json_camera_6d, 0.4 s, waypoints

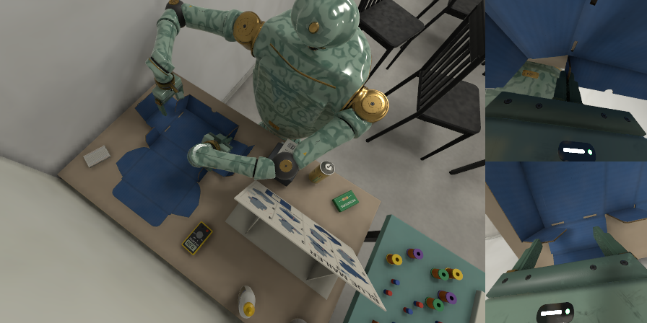R -294 -242 917, -9 39 91, -55 75 -38, 99. L -61 -96 924, 41 -36 83, -81 -56 16, 2. Base. Camera 897, 7 -35 -93
{"right": {"position": [-0.294, -0.242, 0.917], "rotation": [0.831, 0.537, -0.147, -0.549, 0.747, -0.376], "gripper": 0.099}, "left": {"position": [-0.061, -0.096, 0.924], "rotation": [-0.407, 0.746, 0.527, -0.815, -0.557, 0.160], "gripper": 0.002}, "base": [0.000, 0.000, 0.000]}

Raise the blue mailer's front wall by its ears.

{"right": {"position": [-0.299, -0.235, 0.925], "rotation": [0.834, 0.534, -0.138, -0.542, 0.748, -0.384], "gripper": 0.099}, "left": {"position": [-0.063, -0.092, 0.922], "rotation": [-0.417, 0.757, 0.503, -0.812, -0.559, 0.168], "gripper": 0.030}, "base": [0.000, 0.000, 0.000]}
